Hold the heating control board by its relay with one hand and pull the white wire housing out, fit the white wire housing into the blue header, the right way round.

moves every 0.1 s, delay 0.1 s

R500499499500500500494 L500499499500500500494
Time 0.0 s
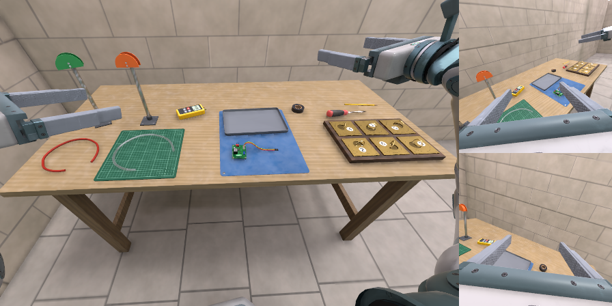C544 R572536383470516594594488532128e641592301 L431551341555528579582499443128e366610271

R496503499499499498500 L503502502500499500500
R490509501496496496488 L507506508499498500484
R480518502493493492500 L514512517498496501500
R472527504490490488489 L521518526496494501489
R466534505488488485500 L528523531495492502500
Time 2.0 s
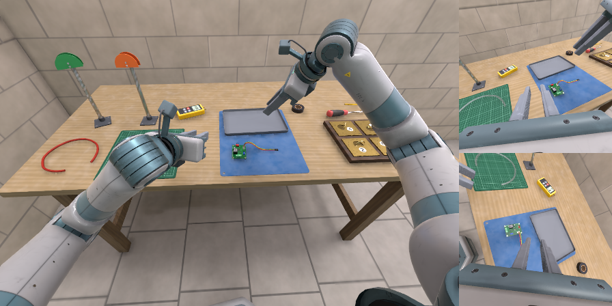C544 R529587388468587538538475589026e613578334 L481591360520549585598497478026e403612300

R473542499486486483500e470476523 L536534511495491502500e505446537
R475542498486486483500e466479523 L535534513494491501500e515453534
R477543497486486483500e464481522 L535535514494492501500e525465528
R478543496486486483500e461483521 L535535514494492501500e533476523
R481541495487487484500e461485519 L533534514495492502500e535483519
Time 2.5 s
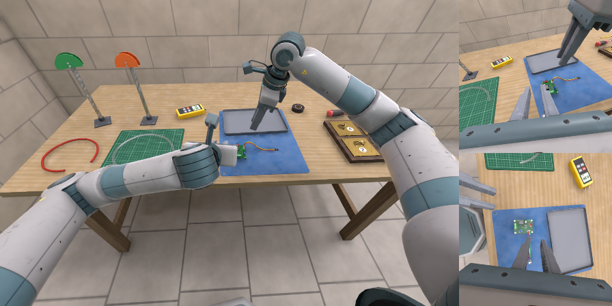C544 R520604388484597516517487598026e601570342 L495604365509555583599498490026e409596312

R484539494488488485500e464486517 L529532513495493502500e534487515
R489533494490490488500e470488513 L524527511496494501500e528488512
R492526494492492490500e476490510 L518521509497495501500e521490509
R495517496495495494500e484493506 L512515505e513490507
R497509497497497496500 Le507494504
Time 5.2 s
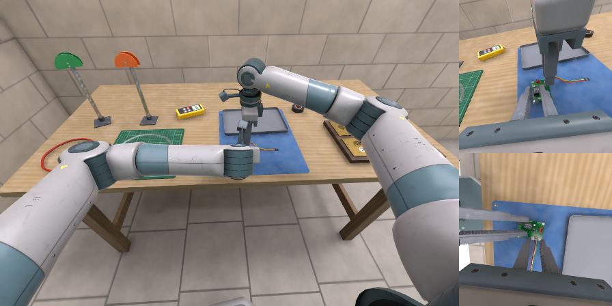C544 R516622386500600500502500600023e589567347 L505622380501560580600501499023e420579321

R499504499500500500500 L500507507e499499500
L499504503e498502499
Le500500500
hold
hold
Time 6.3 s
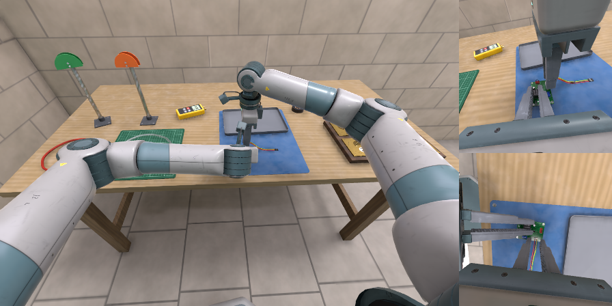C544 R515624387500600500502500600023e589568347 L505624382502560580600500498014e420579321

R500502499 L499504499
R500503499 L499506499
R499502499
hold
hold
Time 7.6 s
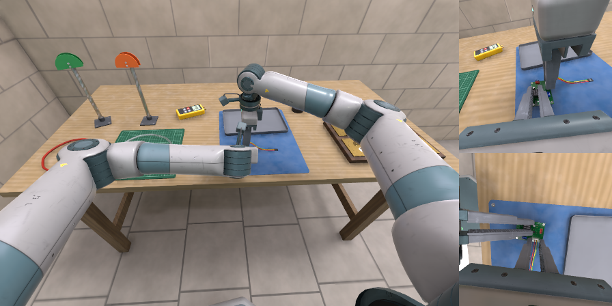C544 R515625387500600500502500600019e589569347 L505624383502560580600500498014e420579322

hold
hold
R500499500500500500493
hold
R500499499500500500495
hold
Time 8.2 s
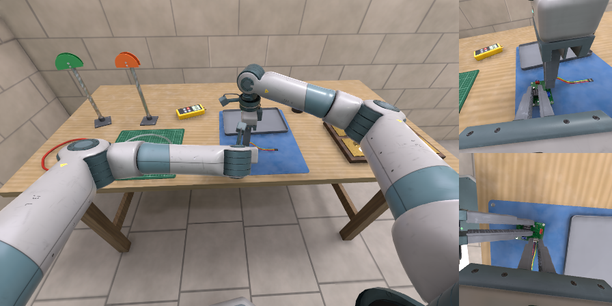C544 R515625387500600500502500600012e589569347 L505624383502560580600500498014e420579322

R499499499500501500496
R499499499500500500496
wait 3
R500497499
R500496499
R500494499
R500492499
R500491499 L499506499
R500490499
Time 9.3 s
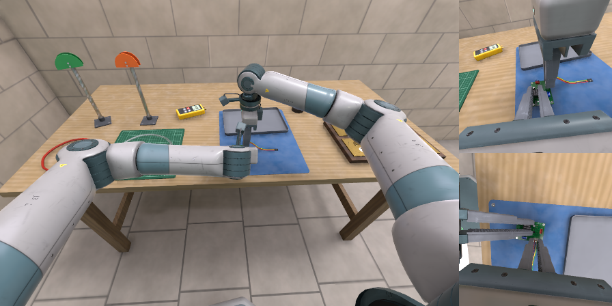C544 R516625387500600500502500600011e590568347 L505624382502559581600499498014e419580321

hold
hold
R499499499
hold
hold
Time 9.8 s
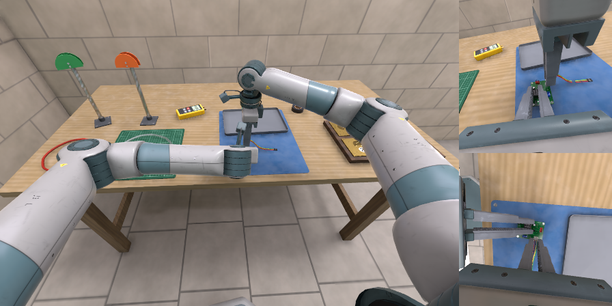C544 R516623387500600500502500600011e589567347 L505624383502560580600500498014e420579322

hold
R499499493
R499499487
R499499482
R499499480
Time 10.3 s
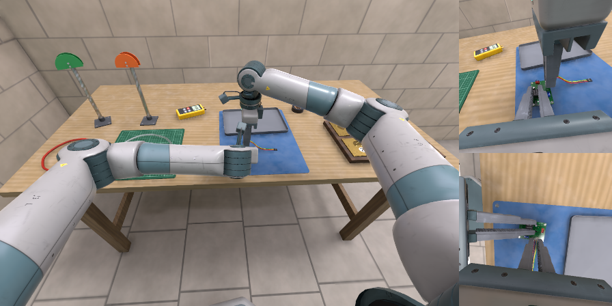C544 R515623384500600500502500600011e590568347 L505624383502560580600500498014e420579322

R499500482
R499501486
R499501490
R499501494
hold
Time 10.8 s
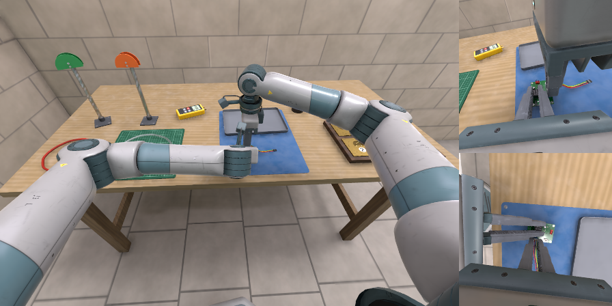C544 R515623379500600500502500600011e592568346 L505624383502560580600500498014e420579322

hold
hold
R500501499
R500503499
R500505499
R499506499
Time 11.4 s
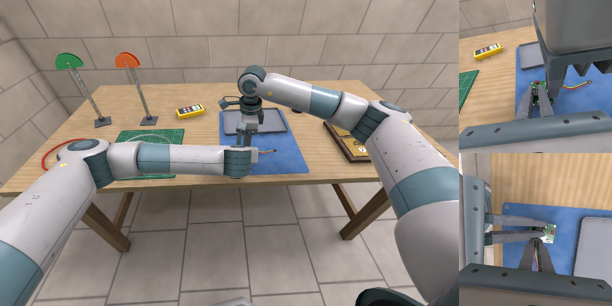C544 R515624379500600500502500600011e592569346 L505624383502560580600500498014e420579322

hold
hold
hold
R500506499
R500508499
R500510498
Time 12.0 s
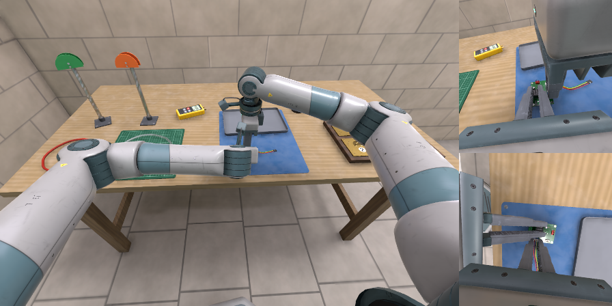C544 R515624379500600500502500600011e592569346 L505624383501560580600500498014e420579322

R500512498
R500513498
R500514498
hold
hold
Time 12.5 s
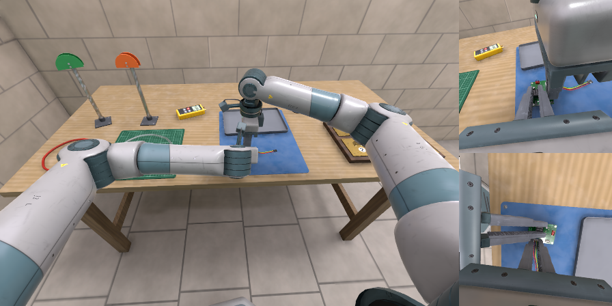C544 R515626379499600501502499600011e593570346 L505624383501560580600500498014e420580322

hold
R500506499
R500501499499500499510
R500500499499500499505
hold
hold
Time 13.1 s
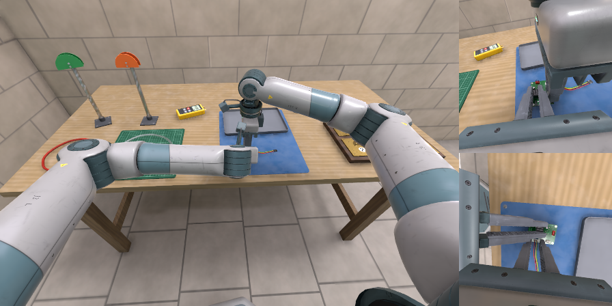C544 R515626379500600500502500600016e593570346 L505624383502560580600500498014e420579322

R499495499
R499492499
R499488499
R499488499
hold
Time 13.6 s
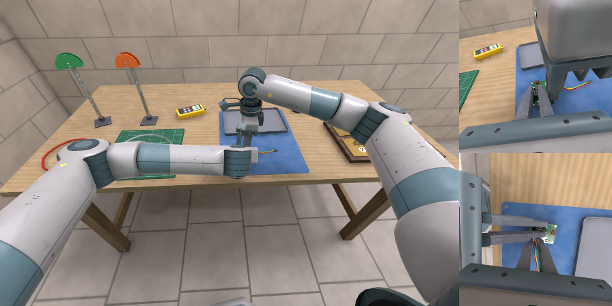C544 R515624379500600500502500600016e592568346 L505624383502560580600500498014e420579322

R499496500
hold
hold
hold
R500499499501500500494
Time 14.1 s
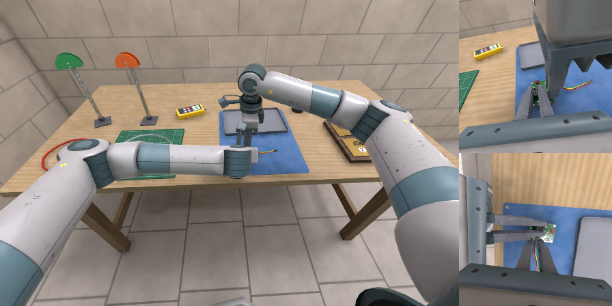C544 R515622379500600500502500600016e592568346 L505624383502560580600500498014e420579322

hold
R500501499
R499506500
R499512500
R499514499
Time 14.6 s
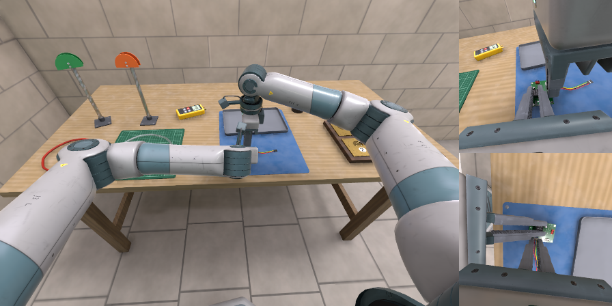C544 R515624379500600501502499600010e593569346 L505624383502560580600500498014e420579322

R499513499
R500509499
hold
R500509499499500499500
hold
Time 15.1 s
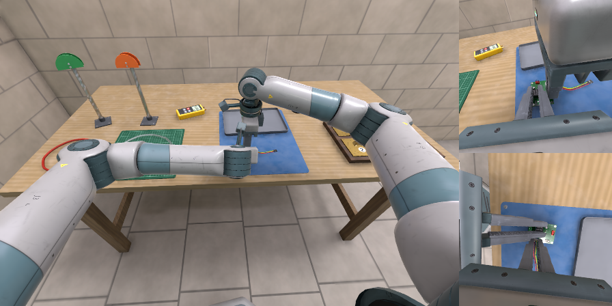C544 R515625380499600501502499600010e593570346 L505624383502560580600500498014e420580322

hold
hold
R500504499500500499509
R500500499500500499512 L499505499
R500498499 L499503499
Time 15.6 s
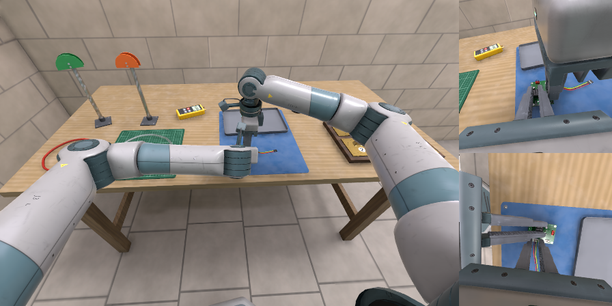C544 R515626379500600500502500600022e592570346 L505624383502560580600500498014e420579322

R499488499 L499500499
R500484499 L499499499
R502481499500500501518 L499499499499500500510
R504474499500500505500 L499499499500500500508
R506466498500500509530 L500498498500500500500
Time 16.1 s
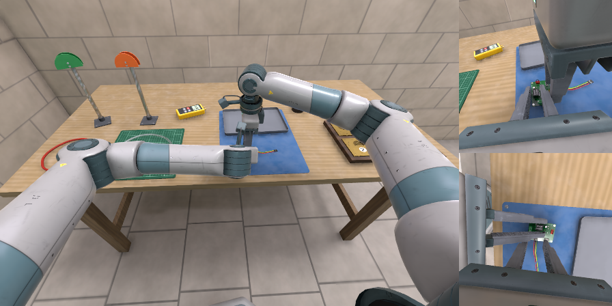C544 R516621379499600500502500600040e593567345 L505624382502560580600500498022e420579321

R516456498500500516500 L500492493
R526449497500500521511 L500484487
R536450497501500523500 L498473478e497477505
R539456496501500522500 L497464468500500500504e497460508
R535466497501500518500 L494456459e497440510
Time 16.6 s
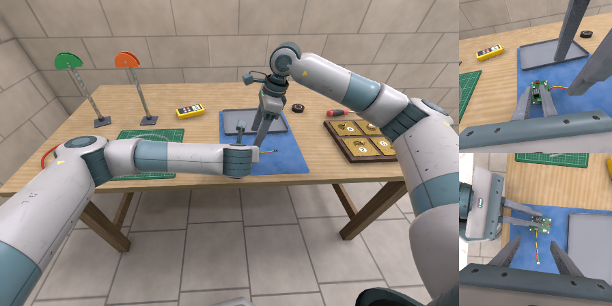C544 R524606378478598501502500600081e607564340 L505619378502560580600500498022e419577322

R528475497500500514500 L492454455500500500540e499428509
R517485498500500509500e521500485 L491458459500500501540e500435506
R509492499e512500491 L491465466499500501540e501445503
L493477478499499501534e502465501
Le501479501
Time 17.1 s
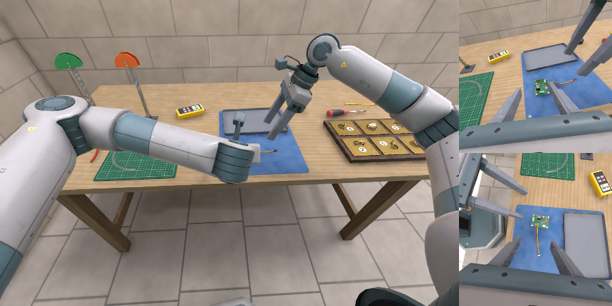C544 R532598378463593501502500600081e621564331 L502604364502560580600500497090e418555325

hold
L499497497500500500500
hold
hold
L499499499
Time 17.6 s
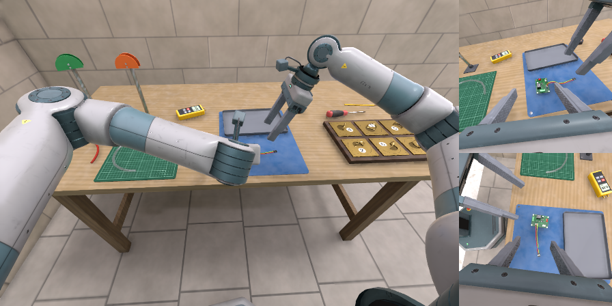C544 R533599378463593501502500600081e622564330 L502603362502560580600500498100e419550325

hold
hold
hold
hold
hold
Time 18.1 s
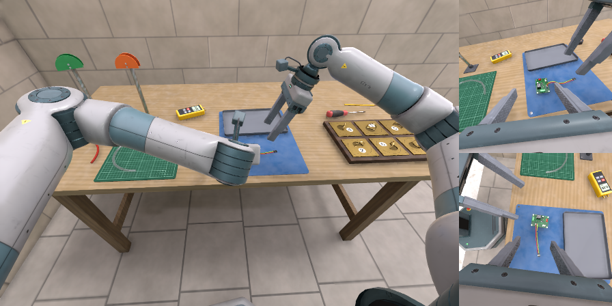C544 R533599378463593501502500600081e622564330 L502603362502560580600500498100e419550325

hold
hold
hold
hold
hold
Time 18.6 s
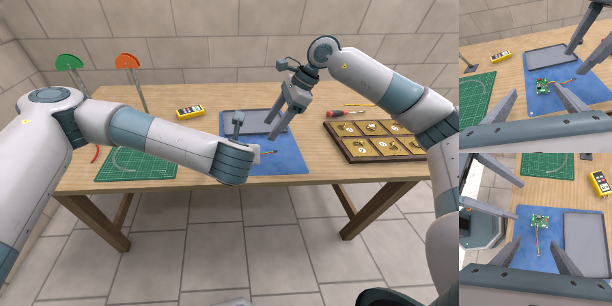C544 R533599378463593501502500600081e622564330 L502603362502560580600500498100e419550325

done
